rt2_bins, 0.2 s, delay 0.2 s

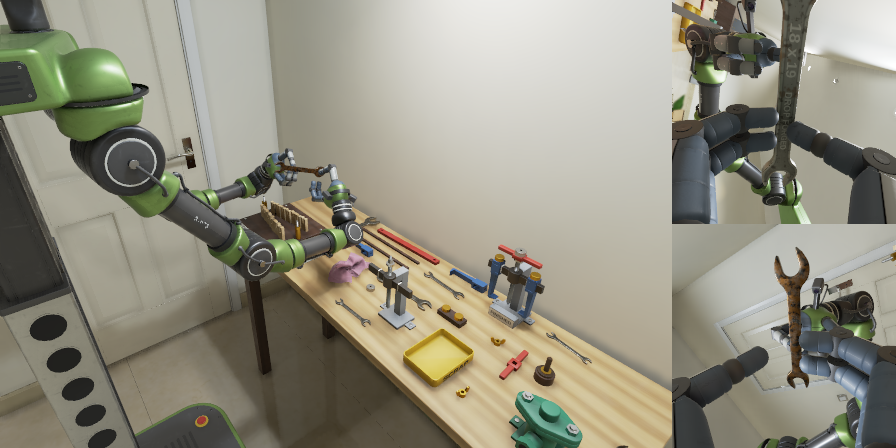R 668 52 1143, 7 98 19, -33 21 -92, 25, tips 0 -21 130, 12 20 130, -12 20 131. L 627 122 1158, 7 -98 20, 34 21 92, 7, tips 0 11 130, 12 -13 131, -12 -13 131. Base. Camera -20 -980 1679, 51 70 -50, 80 -60 -2

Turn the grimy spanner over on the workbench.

0 128 128 128 128 128 128 204 128 128 128 128 128 128 128 128 128 128 128 128 128 128 128 255 128 128 128 128 128 128 128 128 128 128 128 128
